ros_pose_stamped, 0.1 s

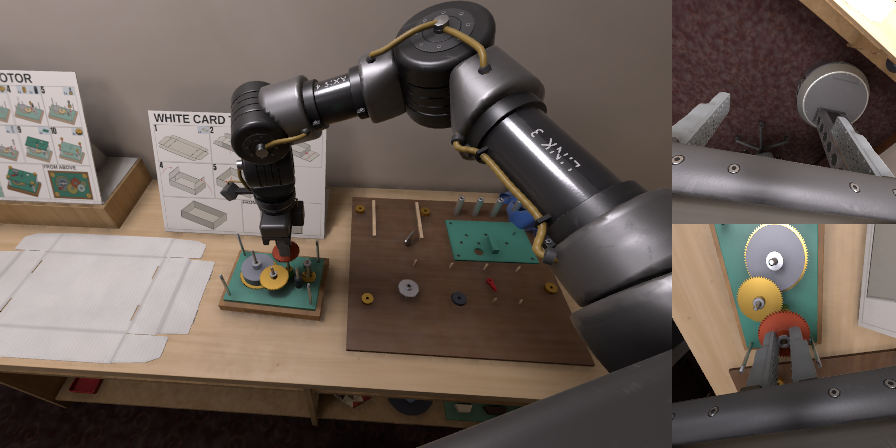R 537 -40 138, -1 0 -100, 96 -28 -1, 14. L 295 459 311, 0 0 -100, 0 -100 0, 110. Base. Head -17 48. Camera 125 -22 653, 64 -19 -75, -29 -96 0
right_pose: {position: {x: 0.5368, y: -0.0401, z: 0.1384}, orientation: {x: -0.800, y: -0.599, z: 0.003, w: 0.002}}
right_gripper: {position: 0.0135}
left_pose: {position: {x: 0.2952, y: 0.4589, z: 0.3115}, orientation: {x: 1.000, y: 0.000, z: 0.000, w: 0.000}}
left_gripper: {position: 0.1100}
base: {forward: 0.0000, left: 0.0000, turn_left: 0.000}
head: {pan: -0.294, tilt: 0.842}

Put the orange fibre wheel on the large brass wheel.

right_pose: {position: {x: 0.5370, y: -0.0399, z: 0.1348}, orientation: {x: -0.800, y: -0.599, z: 0.002, w: 0.002}}
right_gripper: {position: 0.0000}
left_pose: {position: {x: 0.2953, y: 0.4588, z: 0.3115}, orientation: {x: 1.000, y: 0.000, z: 0.000, w: 0.000}}
head: {pan: -0.295, tilt: 0.842}
